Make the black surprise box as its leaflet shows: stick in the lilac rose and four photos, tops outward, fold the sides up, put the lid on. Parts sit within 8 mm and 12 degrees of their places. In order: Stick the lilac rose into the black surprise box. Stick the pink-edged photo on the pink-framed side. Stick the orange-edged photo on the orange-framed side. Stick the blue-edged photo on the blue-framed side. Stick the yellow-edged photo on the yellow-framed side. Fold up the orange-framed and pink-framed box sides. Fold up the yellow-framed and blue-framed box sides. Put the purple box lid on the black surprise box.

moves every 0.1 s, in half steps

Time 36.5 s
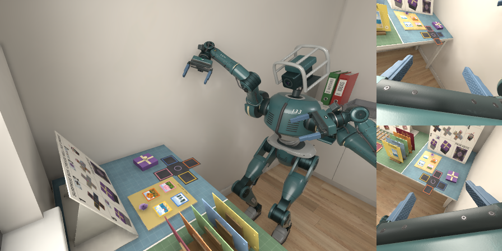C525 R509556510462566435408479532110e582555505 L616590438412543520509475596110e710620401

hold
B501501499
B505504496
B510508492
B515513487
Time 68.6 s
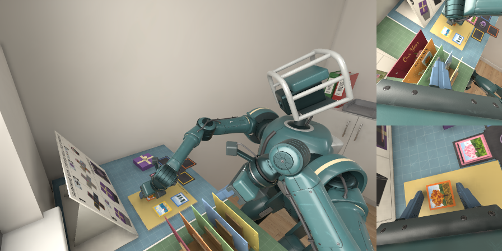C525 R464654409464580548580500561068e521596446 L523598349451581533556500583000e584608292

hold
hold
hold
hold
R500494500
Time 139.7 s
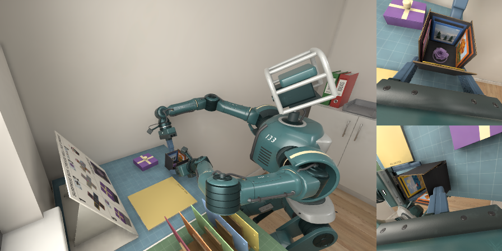C525 R484643467529587461448549570000e535589521 L491654451451558565580500560084e524593346

L500500500500500500490
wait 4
R495498507504500502500
R487496516507500505500
R473492521506500513500
R462490520504500523500
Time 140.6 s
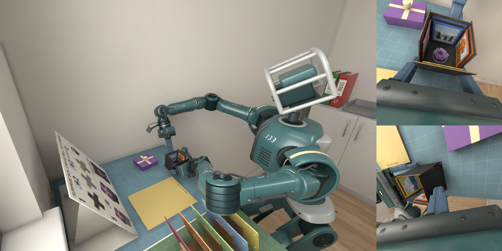C525 R481642469525590464446544572000e535588521 L491654451451558565580500560083e524592346

R451486510497500534500e512480514
R445484497491500542500e513488521
R440486488486500546500e514498525
R440488485485500547500
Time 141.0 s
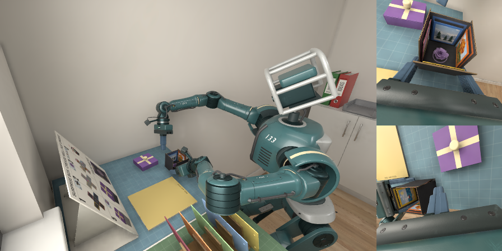C525 R470640469499591460435530570000e538586524 L491654451451558565580500560083e524592346

R440492485485500547500
R441496487485500547500
R441500487485500547500
R441502487485500550500
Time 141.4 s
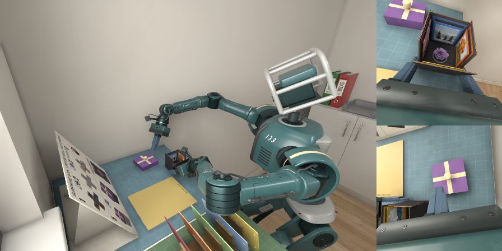C525 R457638466469581450427514567000e540590530 L491654451451558565580500560083e524593346

R450504488487500543500
R462504493490500532500
R478502495496500520500
hold
